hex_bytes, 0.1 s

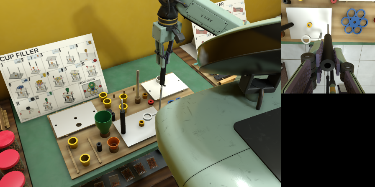R 94 530 768, 0 100 0, 87 0 50, 17. Base. Camera 864, 1 67 74, 100 -2 0

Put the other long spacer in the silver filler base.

7FD80081B800800800FF2800800800
